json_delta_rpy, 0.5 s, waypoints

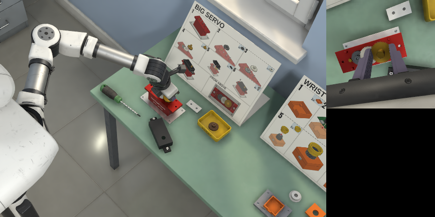R 791 -81 100, 35 -6 -94, -15 -99 1, 32. Camera 7 -647 1494, 43 33 -84, 66 -75 5

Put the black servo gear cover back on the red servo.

{"arm": {"position": {"x": -10.1, "y": -5.5, "z": 34.1}, "rotation": {"roll": -1.1, "pitch": 1.8, "yaw": 5.6}, "grip": 0.62}}
